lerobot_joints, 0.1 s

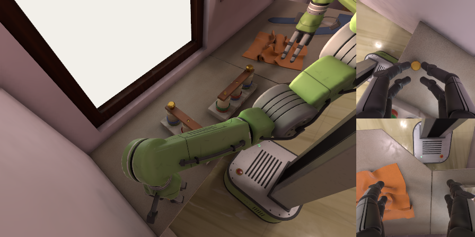R joints 2 -65 56 122 121 147 29, 232 -202 138, 0 0 -100, 0 100 0, 126, tips 18 -74 147, 18 74 147, -18 74 147, -18 -74 147. L joints 66 -12 53 62 134 129 -82, 248 570 63, 0 0 -100, 86 50 0, 19, tips 19 18 146, 18 -18 147, -18 -18 147, -18 18 147. Torso joints 764. Base. Camera 111 602 603, 45 -37 -81, -72 -69 -9
{"right_j1.pos": 1.8, "right_j2.pos": -65.0, "right_j3.pos": 55.7, "right_j4.pos": 121.6, "right_j5.pos": 120.6, "right_j6.pos": 147.0, "right_j7.pos": 28.8, "right_grip.pos": 100, "right_thumb_x.pos": 18.4, "right_thumb_y.pos": -73.8, "right_thumb_z.pos": 146.7, "right_index_x.pos": 18.4, "right_index_y.pos": 73.7, "right_index_z.pos": 146.7, "right_middle_x.pos": -18.4, "right_middle_y.pos": 73.7, "right_middle_z.pos": 146.7, "right_ring_x.pos": -18.4, "right_ring_y.pos": -73.7, "right_ring_z.pos": 146.7, "left_j1.pos": 65.7, "left_j2.pos": -11.7, "left_j3.pos": 52.7, "left_j4.pos": 61.8, "left_j5.pos": 133.5, "left_j6.pos": 129.1, "left_j7.pos": -81.8, "left_grip.pos": 15, "left_thumb_x.pos": 18.6, "left_thumb_y.pos": 17.9, "left_thumb_z.pos": 146.5, "left_index_x.pos": 18.4, "left_index_y.pos": -17.6, "left_index_z.pos": 146.6, "left_middle_x.pos": -18.4, "left_middle_y.pos": -17.8, "left_middle_z.pos": 146.6, "left_ring_x.pos": -18.4, "left_ring_y.pos": 17.8, "left_ring_z.pos": 146.8, "t1.pos": 764.1, "forward.pos": 0.0, "left.pos": 0.0, "turn_left.pos": 0.0}

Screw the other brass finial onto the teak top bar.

{"right_j1.pos": 1.8, "right_j2.pos": -65.0, "right_j3.pos": 55.7, "right_j4.pos": 121.6, "right_j5.pos": 120.7, "right_j6.pos": 147.0, "right_j7.pos": 28.8, "right_grip.pos": 100, "right_thumb_x.pos": 18.4, "right_thumb_y.pos": -73.8, "right_thumb_z.pos": 146.7, "right_index_x.pos": 18.4, "right_index_y.pos": 73.6, "right_index_z.pos": 146.7, "right_middle_x.pos": -18.4, "right_middle_y.pos": 73.6, "right_middle_z.pos": 146.7, "right_ring_x.pos": -18.4, "right_ring_y.pos": -73.6, "right_ring_z.pos": 146.7, "left_j1.pos": 65.7, "left_j2.pos": -10.8, "left_j3.pos": 48.3, "left_j4.pos": 62.3, "left_j5.pos": 137.1, "left_j6.pos": 123.6, "left_j7.pos": -78.3, "left_grip.pos": 16, "left_thumb_x.pos": 18.6, "left_thumb_y.pos": 18.0, "left_thumb_z.pos": 146.8, "left_index_x.pos": 18.4, "left_index_y.pos": -17.9, "left_index_z.pos": 146.7, "left_middle_x.pos": -18.4, "left_middle_y.pos": -17.9, "left_middle_z.pos": 146.6, "left_ring_x.pos": -18.4, "left_ring_y.pos": 17.7, "left_ring_z.pos": 147.0, "t1.pos": 764.1, "forward.pos": 0.0, "left.pos": 0.0, "turn_left.pos": 0.0}
